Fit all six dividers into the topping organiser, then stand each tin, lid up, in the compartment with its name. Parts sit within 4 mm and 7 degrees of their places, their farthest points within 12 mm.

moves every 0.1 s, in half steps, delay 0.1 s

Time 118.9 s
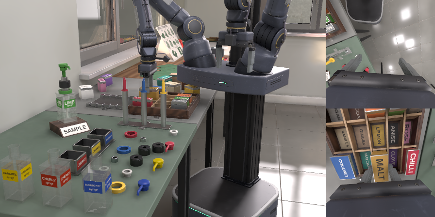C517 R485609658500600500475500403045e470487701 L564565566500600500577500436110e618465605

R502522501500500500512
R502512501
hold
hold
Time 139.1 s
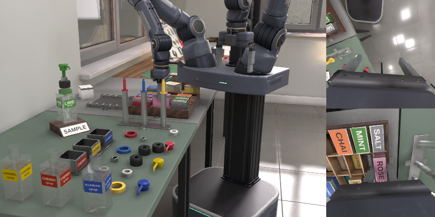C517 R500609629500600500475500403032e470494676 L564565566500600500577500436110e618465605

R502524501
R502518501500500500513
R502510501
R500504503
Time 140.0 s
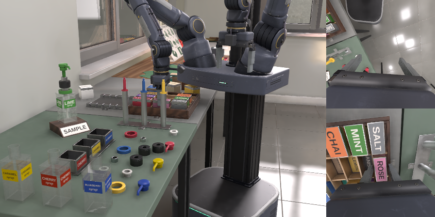C517 R500614629500600500475500403045e469498672 L564565566500600500577500436110e618465605

R475434519499504502500e504460562
R449440539500510500500
R419458561500516500500
R402480576500522500500
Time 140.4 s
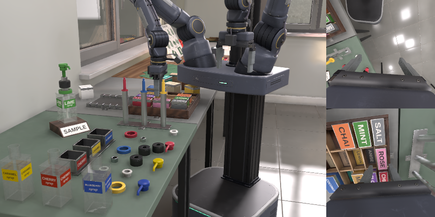C517 R495603633500600500471500404049e470490684 L564565566500600500577500436110e618465605

R390494581500528500500e500486594
R387498582500530500500e500494587
R390500581500532500500e505496575
R390498581502534501500e508498565
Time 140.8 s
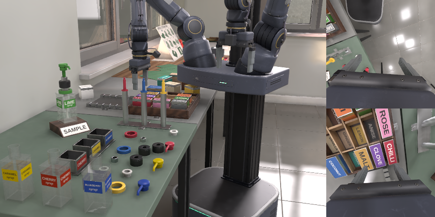C517 R473601648500600500455500411077e471486704 L564565566500600500577500436110e618465605

R390498581502536501500e505502555
R389498583502536501500e502508550
R389498583500536500500e498512544
R388500584500536500500e493520538
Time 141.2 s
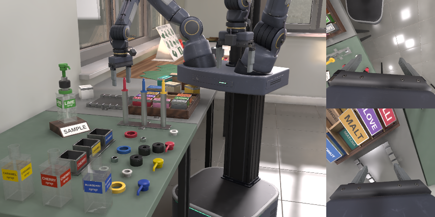C517 R450601665500600500434500425077e472486716 L564565566500600500577500436110e618465605

R391500580500532500500e490524533
R394500579502530501500e485530529
R390498581500530503500e480536525
R395500578500526503500e477540523
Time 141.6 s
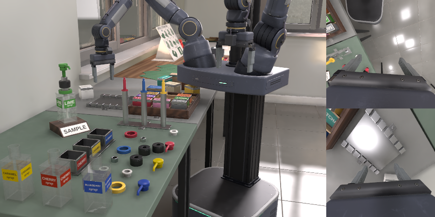C517 R427601682501600500418501443077e470491724 L564565566500600500577500436110e618465605

R408504568502520501500
R425508556500514500500
R446516539
R469522524500504503500
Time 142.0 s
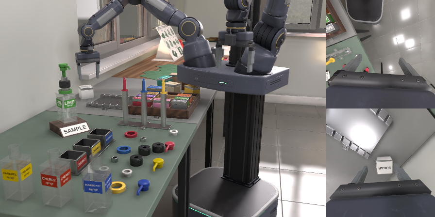C517 R407602696501600500410501456077e465500727 L563565566500600500577500436110e618465605

R486518512
hold
hold
hold
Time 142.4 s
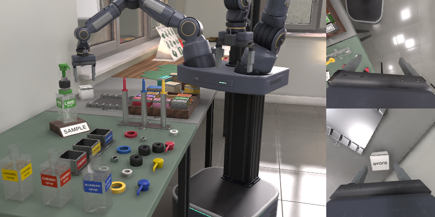C517 R403606700500600500409500458077e463504728 L563565566500600500577500436110e618465605

R503498500
hold
R504498498
hold
hold
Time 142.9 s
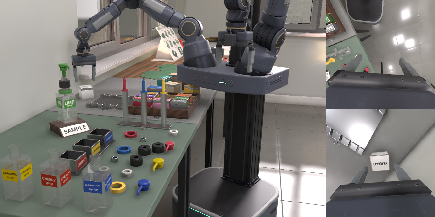C517 R403606700500600500409500458077e463504728 L563565566500600500577500436110e618465605

hold
R503524500
R506548499
R506556499
R503544500e488532503
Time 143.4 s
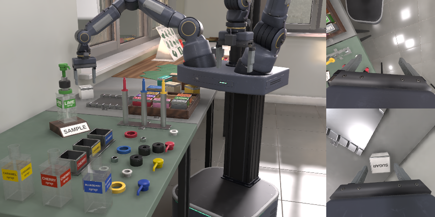C517 R403611699500600500409500458077e461507727 L564565566500600500577500436110e618465605

R503524500
hold
R502496501500498500500
R502496501500498500480
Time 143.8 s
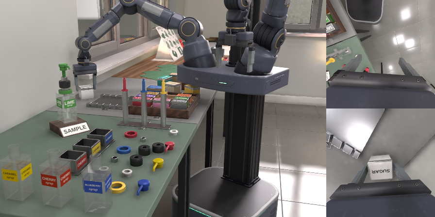C517 R403617699500600500409500458077e460511728 L563565566500600500577500436110e618465605

R503498500
R503500500
hold
hold
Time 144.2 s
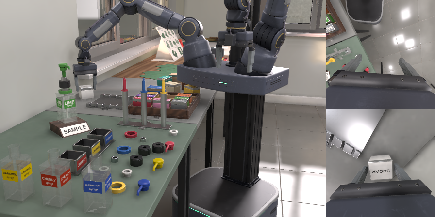C517 R403617699500600500410500457077e460511728 L563565566500600500577500436110e618465605

hold
hold
hold
hold
hold
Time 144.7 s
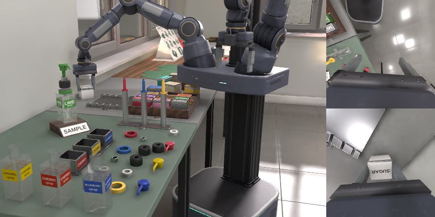C517 R403617699500600500410500457063e460511728 L563565566500600500577500436110e618465605

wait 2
R502470501
R502440501
R501406498
R504394498
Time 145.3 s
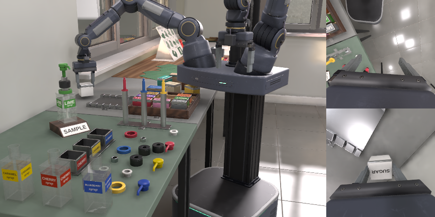C517 R403612700500600500410500457063e461507728 L563565566500600500577500436110e618465605

R503402500
R503428500e519470505
R502464501
R502484501
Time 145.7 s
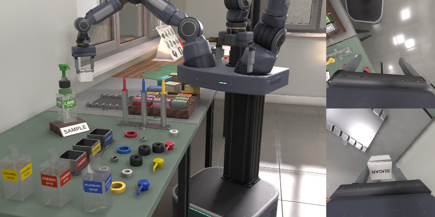C517 R403593699500600500410500457063e467498728 L564565566500600500577500436110e618465605

R502496501
hold
B500501499
B497506496
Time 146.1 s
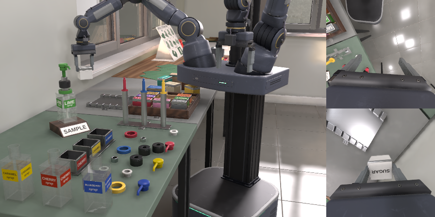C517 R403592699500600500410500457063e467497728 L563565566500600500577500436110e618465605

B492517488
B485530479
B480541471
B476550465
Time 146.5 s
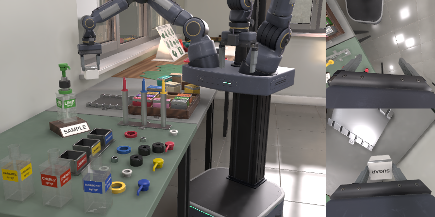C517 R413592705500600500408500461063e475497730 L567565565500600500574500433110e622465602

B475555461
B474558459
B473559458
B474557460
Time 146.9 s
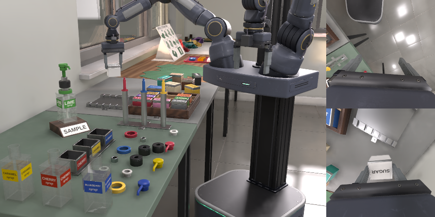C517 R441592717500600500404500472063e504497735 L579565560500600500566500425110e636465592

B476551464
B480542470
B485531478
B491519487
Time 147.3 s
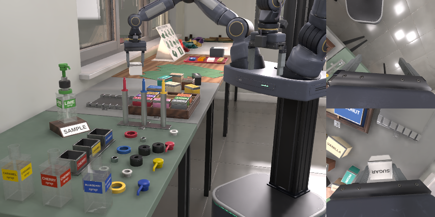C517 R466592724500600500402500481063e533497737 L588565555500600500559500419110e649465580

hold
hold
hold
hold
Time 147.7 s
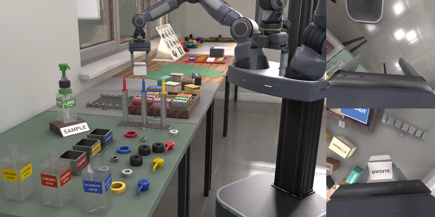C517 R470592725500600500402500482063e539497736 L589565555500600500558500418110e652465577

hold
hold
hold
R522496485500486500500
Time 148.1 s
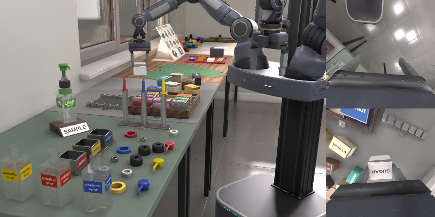C517 R470592725500600500402500482063e539497736 L589565555500600500558500418110e652465578

R544496466500468500500
R565496450500442500500
R577496441500424500500
R580496438500410500500e532470505
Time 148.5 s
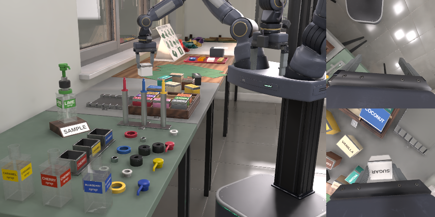C517 R479592718500600500411500454063e543493736 L589565555500600500558500418110e652465577

R573496443500406500500e528478507
R571498446500404500500e523484506
R566496448500404500500
R565496450501402498500
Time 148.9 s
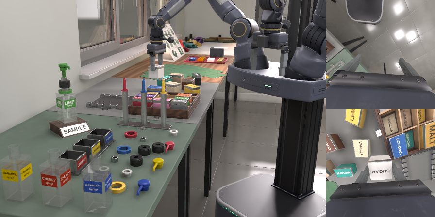C517 R494592706499600500459500409063e549487737 L589565555500600500558500418110e652465577

R564496451501402498500
R564498451498404499500e512494504
R564498451498406499500e508498506
R568498449500402500500e505498504
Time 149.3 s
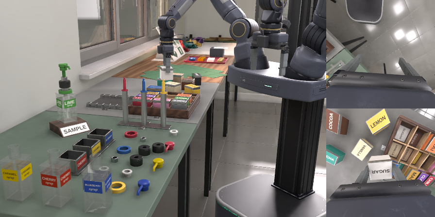C517 R507592696500600500527500404063e552484737 L589565555500600500558500418110e652465577

R568496446500404500500e501498498
R573500443500406500500e495502496
R580506438500406500500
R577522441500422500500
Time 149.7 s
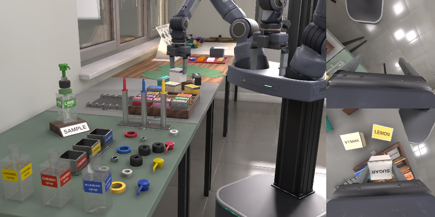C517 R521592684500600500582500443063e553484737 L589565555500600500558500418110e652465577

R566536448500442500500
R542546469498470499500
R517544488498490499500
R503528500
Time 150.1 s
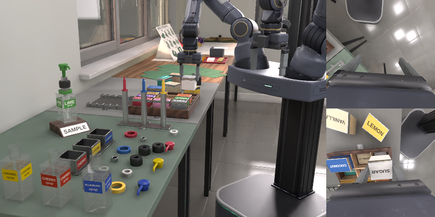C517 R532600676500600500597500475063e544489734 L589565555500600500558500418110e652465577

R500510503
hold
hold
hold
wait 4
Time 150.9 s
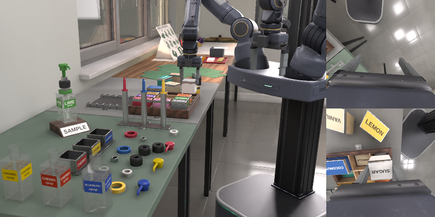C517 R532603676500600500597500474063e541492733 L589565555500600500558500418110e652465577

R502504501e493514505
R502514501e486522504
R502524501e481524498
R500530500e477526494
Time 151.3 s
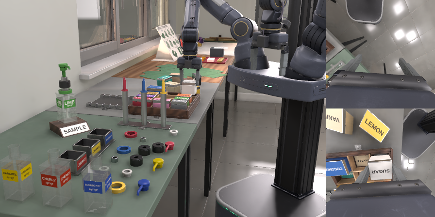C517 R532605676500600500597500474063e540494734 L589565555500600500558500418110e652465577

R502532501e477530497
R502530501
R503524500
R503518500502498501512
